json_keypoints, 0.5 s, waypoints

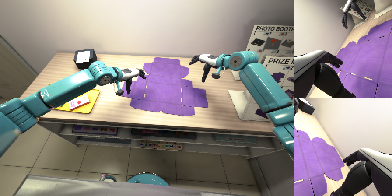R 665 -222 120, 21 12 -97, 84 48 24, 96, tips 15 -12 123, 21 106 124, 4 106 125. L 575 95 88, 18 -15 -97, -75 62 -23, 96, tips 15 12 123, 21 -106 124, 4 -106 125. Base. Head 5 54. Camera 152 6 563, 58 5 -81, 8 -100 0
{"right": {"points": [639.3, -235.8, 236.4, 615.6, -249.5, 106.0, 713.5, -193.8, 133.9], "thumb": [15.0, -12.0, 123.1], "index": [21.2, 105.6, 124.3], "middle": [4.0, 106.3, 125.3]}, "left": {"points": [553.1, 113.5, 204.2, 531.0, 131.2, 73.9, 618.3, 59.7, 101.1], "thumb": [15.2, 12.0, 123.1], "index": [21.2, -105.7, 124.2], "middle": [4.1, -106.2, 125.3]}, "base": [0.0, 0.0, 0.000], "head": [0.079, 0.948]}

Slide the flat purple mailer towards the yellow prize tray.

{"right": {"points": [652.2, -233.9, 217.4, 628.5, -247.6, 86.9, 726.4, -192.0, 114.8]}, "left": {"points": [554.4, 117.3, 193.5, 533.2, 134.6, 63.1, 620.0, 62.9, 91.1]}, "base": [0.0, 0.1, 0.000], "head": [0.078, 0.949]}
